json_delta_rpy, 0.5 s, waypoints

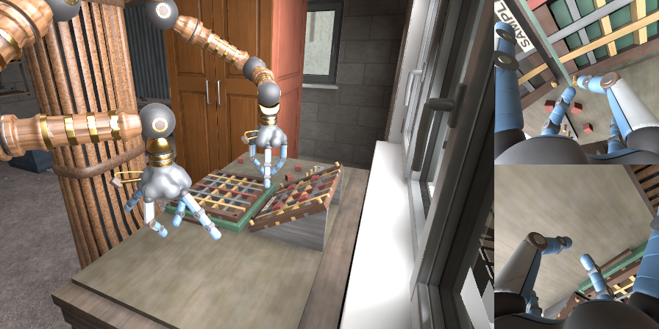R 431 -342 89, -1 0 -100, 12 99 0, 30, tips 0 -24 179, 146 0 157, 0 25 179, -146 0 158. L 582 82 95, 1 0 -100, -97 -25 -1, 11, tips 0 15 178, 126 0 173, 0 -15 178, -129 0 171. Base. Camera 845 -893 531, -31 87 -38, 94 33 -1

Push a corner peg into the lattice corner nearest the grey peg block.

{"right": {"position": {"x": -0.1, "y": -0.3, "z": -0.1}, "thumb": {"thumb_x": 0.0, "thumb_y": 0.3, "thumb_z": 0.0}, "index": {"index_x": 0.2, "index_y": 0.0, "index_z": 0.0}, "middle": {"middle_x": 0.0, "middle_y": 0.1, "middle_z": 0.0}, "ring": {"ring_x": 0.4, "ring_y": 0.0, "ring_z": 0.7}}, "left": {"position": {"x": 0.6, "y": -1.9, "z": 7.1}, "rotation": {"roll": 0.0, "pitch": 0.1, "yaw": 0.0}, "grip": 0.07, "thumb": {"thumb_x": 0.0, "thumb_y": 1.0, "thumb_z": 1.0}, "index": {"index_x": 17.9, "index_y": 0.0, "index_z": -13.3}, "middle": {"middle_x": 0.0, "middle_y": -1.0, "middle_z": 1.0}, "ring": {"ring_x": -16.0, "ring_y": 0.0, "ring_z": -12.1}}}
